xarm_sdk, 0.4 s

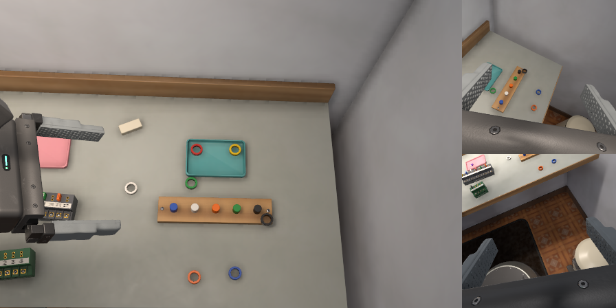R 431 -13 324, 17 76 -63, 98 -22 0, 110. L 442 499 395, 83 18 -53, 25 -97 6, 110. Camera 546 291 944, 8 40 -91, 100 -1 8
right.set_servo_cartesian([430.5, -13.4, 324.0, -179.6, -51.0, 77.2])
right.set_gripper_position(850)
left.set_servo_cartesian([441.6, 499.1, 394.8, 173.2, -58.0, 20.2])
left.set_gripper_position(850)

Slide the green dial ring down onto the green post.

right.set_servo_cartesian([430.3, -13.3, 324.4, -179.6, -51.0, 77.3])
left.set_servo_cartesian([440.7, 499.0, 355.6, 173.2, -58.0, 20.2])
